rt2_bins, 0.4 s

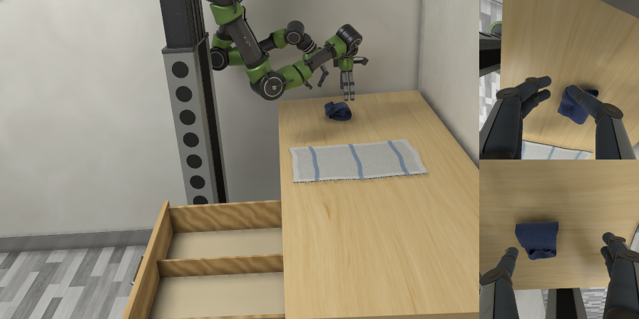R 466 88 906, 0 -1 -100, 17 -99 1, 126, tips 0 -74 145, 12 73 147, -12 73 146. L 340 209 900, 0 0 -100, 94 33 0, 25, tips 0 22 145, 12 -20 146, -12 -20 146. Base. Camera 455 -1902 1597, -19 88 -43, 98 17 -10

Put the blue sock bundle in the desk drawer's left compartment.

0 117 158 122 128 126 137 0 128 128 128 128 128 128 128 128 128 122 139 129 128 130 141 205 128 128 128 128 128 128 128 128 128 128 128 128
